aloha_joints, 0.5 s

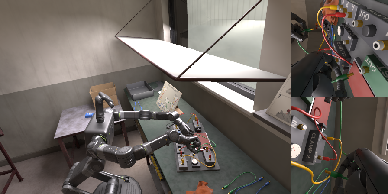R joints 121 40 -108 73 75 -40 -23, 751 -285 174, 57 -46 -68, 62 78 0, 1, tips 17 35 106, 18 56 108, 7 45 62, -10 44 55, -22 43 50. L joints 91 4 -60 50 72 -48 -71, 759 -50 100, 73 -1 -68, 2 100 0, 1, tips 19 -35 106, 21 -56 108, 6 -45 61, -10 -44 55, -22 -42 50. Torso joints 173. Base. Camera 532 -1189 1025, -7 90 -42, 99 2 -13
[1.581, 0.075, -1.054, 0.866, 1.253, -0.841, -1.233, 0.01, 0.019, -0.035, 0.106, 0.021, -0.056, 0.108, 0.006, -0.045, 0.061, -0.010, -0.044, 0.055, -0.022, -0.042, 0.050, 2.109, 0.701, -1.876, 1.274, 1.311, -0.704, -0.406, 0.01, 0.017, 0.035, 0.106, 0.018, 0.056, 0.108, 0.007, 0.045, 0.062, -0.010, 0.044, 0.055, -0.022, 0.043, 0.050, 0.173, 0.000, 0.000, 0.000]

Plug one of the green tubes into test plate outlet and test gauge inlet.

[1.581, 0.077, -1.052, 0.867, 1.254, -0.843, -1.234, 0.00, 0.020, -0.043, 0.102, 0.021, -0.047, 0.103, 0.006, -0.045, 0.061, -0.010, -0.043, 0.056, -0.022, -0.042, 0.050, 2.107, 0.698, -1.875, 1.271, 1.311, -0.705, -0.405, 0.00, 0.018, 0.046, 0.100, 0.021, 0.044, 0.100, 0.007, 0.046, 0.062, -0.010, 0.043, 0.056, -0.022, 0.042, 0.051, 0.173, 0.000, 0.000, 0.000]
